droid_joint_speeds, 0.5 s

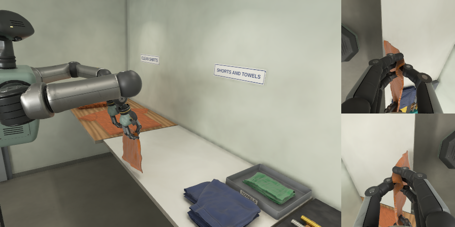R joints 102 17 -100 103 -80 -11 -6, 564 -37 248, 35 -1 -94, -94 -1 -35, 2, tips 0 -8 145, 23 -3 144, 0 12 149, -23 -1 145. L joints 96 36 -94 112 -83 -15 -16, 564 150 247, 35 0 -94, 94 0 35, 0, tips 0 9 145, 23 2 144, 0 -9 148, -23 0 145. Torso joints 805. Base. Camera 98 -1042 722, 54 79 -30, 83 -55 5

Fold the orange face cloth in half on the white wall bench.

[0.00, 0.00, 0.00, 0.00, 0.00, 0.00, 0.00, 1.00, 0.000, 0.000, 0.000, 0.000, 0.000, 0.000, 0.000, 0.000, 0.000, 0.000, 0.000, 0.000, 0.00, 0.00, 0.00, 0.00, 0.00, 0.00, 0.00, 1.00, 0.000, 0.000, 0.000, 0.000, 0.000, 0.000, 0.000, 0.000, 0.000, 0.000, 0.000, 0.000, 0.000, 0.000, 0.000, 0.000]
